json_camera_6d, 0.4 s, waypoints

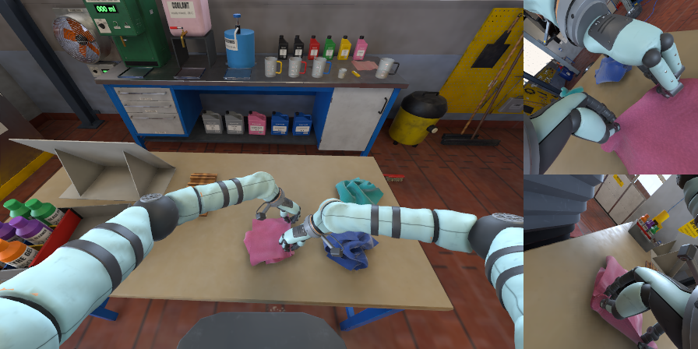R 94 234 634, 0 69 72, -100 -1 1, 0, tips 14 36 103, 18 48 104, 4 49 104. L 95 163 701, 0 69 72, -100 -2 2, 0, tips 15 -40 102, 17 -48 105, 4 -47 105. Base. Head 0 45. Camera 1504, 0 -69 -72
{"right": {"position": [0.094, 0.234, 0.634], "rotation": [-0.018, 0.724, -0.689, -1.000, -0.013, 0.012], "gripper": 0.000, "thumb": [0.014, 0.036, 0.103], "index": [0.018, 0.048, 0.104], "middle": [0.004, 0.049, 0.104]}, "left": {"position": [0.095, 0.163, 0.701], "rotation": [-0.023, 0.720, -0.694, -1.000, -0.017, 0.016], "gripper": 0.000, "thumb": [0.015, -0.040, 0.102], "index": [0.017, -0.048, 0.105], "middle": [0.004, -0.047, 0.105]}, "base": [0.000, 0.000, 0.000], "head": [0.001, 0.785]}

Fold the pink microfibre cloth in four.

{"right": {"position": [0.096, 0.236, 0.634], "rotation": [-0.017, 0.725, -0.689, -1.000, -0.012, 0.013], "gripper": 0.000, "thumb": [0.018, 0.066, 0.084], "index": [0.016, 0.027, 0.093], "middle": [0.004, 0.039, 0.100]}, "left": {"position": [0.098, 0.164, 0.702], "rotation": [-0.020, 0.727, -0.687, -1.000, -0.017, 0.011], "gripper": 0.000, "thumb": [0.018, -0.066, 0.084], "index": [0.016, -0.025, 0.092], "middle": [0.004, -0.035, 0.099]}, "base": [0.000, 0.000, 0.000], "head": [0.001, 0.785]}
